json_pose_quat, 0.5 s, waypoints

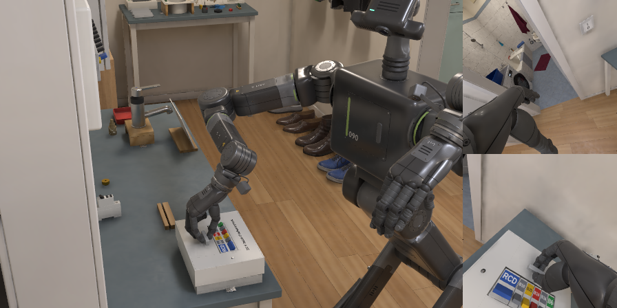R 477 -121 93, -5 4 -100, 96 -26 -6, 5, tips 15 37 124, 23 57 125, 7 57 125, -10 42 56, -22 42 51. L 410 445 446, 0 0 -100, -100 0 0, 96, tips 15 12 123, 21 -106 124, 4 -106 125, -13 -107 122, -28 -104 102. Base. Camera 1104 1034 991, -47 -76 -45, -86 52 1
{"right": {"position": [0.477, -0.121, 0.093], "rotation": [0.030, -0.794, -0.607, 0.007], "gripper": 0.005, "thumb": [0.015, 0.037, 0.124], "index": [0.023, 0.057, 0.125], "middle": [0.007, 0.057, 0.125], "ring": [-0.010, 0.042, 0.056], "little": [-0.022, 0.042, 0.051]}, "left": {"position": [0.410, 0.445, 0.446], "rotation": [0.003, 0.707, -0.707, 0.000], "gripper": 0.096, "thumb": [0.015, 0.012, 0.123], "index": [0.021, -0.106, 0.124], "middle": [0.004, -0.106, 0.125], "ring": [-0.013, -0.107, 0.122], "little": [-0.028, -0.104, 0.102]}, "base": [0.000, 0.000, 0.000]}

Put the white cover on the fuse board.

{"right": {"position": [0.477, -0.121, 0.086], "rotation": [0.031, -0.794, -0.607, 0.007], "gripper": 0.000, "thumb": [0.015, 0.036, 0.124], "index": [0.023, 0.058, 0.125], "middle": [0.006, 0.058, 0.124], "ring": [-0.010, 0.042, 0.057], "little": [-0.021, 0.042, 0.050]}, "left": {"position": [0.409, 0.445, 0.446]}}
